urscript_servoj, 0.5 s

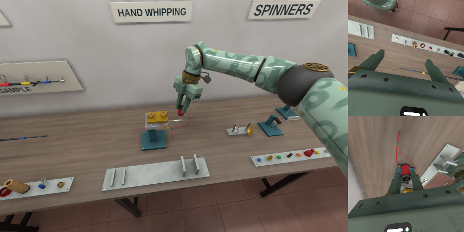R joints 101 22 -93 65 -103 100 70, 586 -100 153, -14 26 -96, -86 -51 -1, 26. L joints 150 86 -117 116 156 -139 85, 374 431 283, 0 0 -100, 0 100 0, 110. Torso joints 267. Base. Head -8 45. Camera 177 -11 524, 70 -10 -71, -14 -99 0
servoj([1.7594, 0.3790, -1.6260, 1.1374, -1.7929, 1.7498, 1.2231]) # right
rq_move(194) # right
servoj([2.6197, 1.4925, -2.0452, 2.0324, 2.7301, -2.4206, 1.4875]) # left
rq_move(0) # left
set_torso([0.267])
set_base([0.000, 0.000, 0.0000])
set_head([-0.1409, 0.7862])

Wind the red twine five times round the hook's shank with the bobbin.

servoj([2.0451, 0.4041, -1.7053, 1.4232, -1.8662, 1.8020, 0.5297]) # right
rq_move(252) # right
servoj([2.6194, 1.4923, -2.0452, 2.0322, 2.7303, -2.4195, 1.4869]) # left
set_base([0.000, 0.000, -0.0001])
